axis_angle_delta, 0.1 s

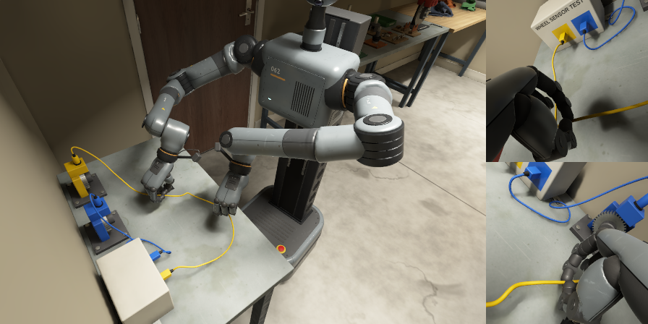R 583 -145 35, -1 -1 -100, 100 4 -1, 0, tips 18 39 107, 24 48 108, 6 45 64, -14 43 56. L 498 57 64, 1 1 -100, -95 -32 -1, 0, tips 18 -39 108, 24 -50 109, 6 -45 63, -14 -43 56. Base. Camera 881 416 769, -57 -45 -69, -65 75 5

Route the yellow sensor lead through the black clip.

right position: -1.0 -2.9 0.6; rotation: 0.00 0.00 -1.00 2.5; thumb: 0.1 1.0 -0.5; index: -0.1 -0.9 -0.6; middle: 0.0 0.0 0.0; ring: 0.0 0.0 0.0
left position: 1.1 -2.5 -0.5; rotation: 0.00 0.00 -1.00 4.5; thumb: 0.2 -1.0 -0.5; index: -0.1 1.0 -0.7; middle: 0.0 0.0 0.0; ring: 0.0 0.0 0.1
base: 0.0 0.0 0.0
